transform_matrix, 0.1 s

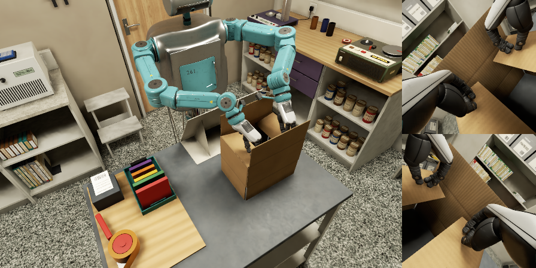R 646 -33 234, 9 1 -100, 96 26 9, 5, tips 13 37 124, 21 59 126, 4 57 125. L 636 137 234, 9 0 -100, -98 15 -9, 5, tips 14 -38 123, 22 -59 126, 4 -57 125. Base. Camera 1174 -459 972, -67 28 -69, 45 89 -7
right matrix: -0.264 0.960 0.091 0.646 0.964 0.264 0.008 -0.033 -0.017 0.090 -0.996 0.234; gripper: 0.005; thumb: 0.013 0.037 0.124; index: 0.021 0.059 0.126; middle: 0.004 0.057 0.125
left matrix: -0.153 -0.984 0.094 0.636 -0.988 0.154 -0.001 0.137 -0.014 -0.093 -0.996 0.234; gripper: 0.005; thumb: 0.014 -0.038 0.123; index: 0.022 -0.059 0.126; middle: 0.004 -0.057 0.125
base: 0.000 0.000 0.000

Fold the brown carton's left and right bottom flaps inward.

right matrix: -0.261 0.960 0.105 0.647 0.962 0.267 -0.048 -0.042 -0.074 0.089 -0.993 0.201; gripper: 0.007; thumb: 0.016 0.036 0.125; index: 0.021 0.057 0.126
left matrix: -0.153 -0.983 0.101 0.636 -0.985 0.160 0.059 0.147 -0.074 -0.091 -0.993 0.201; gripper: 0.007; thumb: 0.016 -0.036 0.125; index: 0.021 -0.058 0.125
